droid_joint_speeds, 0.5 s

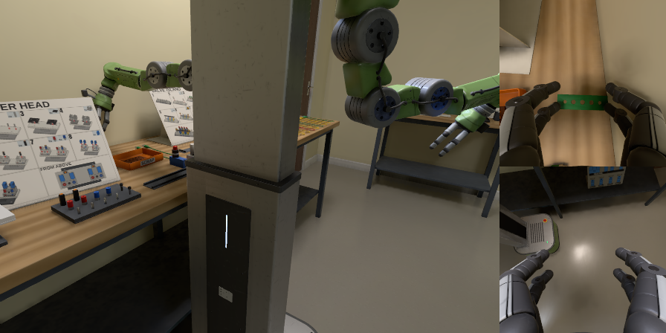R joints 41 20 66 18 133 165 82, 502 -419 151, 7 50 -87, 99 -13 0, 100, tips 18 -58 147, 18 58 147, -18 58 147, -18 -58 147. L joints 89 48 27 20 114 111 -43, -35 815 113, -50 5 -87, 10 99 0, 67, tips 18 42 146, 18 -42 147, -18 -44 147, -18 44 147. Torso joints 728. Base. Camera -680 -374 397, 80 50 -34, 54 -84 4

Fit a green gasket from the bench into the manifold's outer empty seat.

[0.00, 0.01, -0.01, 0.00, 0.00, 0.00, 0.00, 0.21, 0.000, 0.000, 0.000, 0.000, 0.000, 0.000, 0.000, 0.000, 0.000, 0.000, 0.000, 0.000, -0.10, -0.59, 0.67, 0.15, -0.21, 0.41, -0.21, 0.46, 0.000, 0.000, 0.000, 0.000, 0.000, 0.000, 0.000, 0.002, -0.001, 0.000, -0.005, -0.002, 0.000, 0.000, 0.000, 0.000]
